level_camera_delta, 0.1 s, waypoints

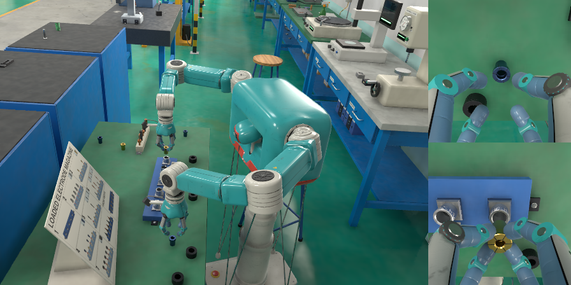R -153 832 1339, 1 100 -1, 71 0 71, 15, tips 0 -14 121, 15 0 121, 0 14 122, -14 0 121. L -75 859 884, -1 100 0, -71 -1 71, 37, tips 0 26 123, 25 0 123, 0 -25 123, -26 0 123. Base. Camera 936, 3 51 86, 100 -7 0

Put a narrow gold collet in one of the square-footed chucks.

R500503500499500501485t500527479i462499466m500461465r537499468 L500500500500502500499t500499499i500500500m500500500r500500500 B500500500
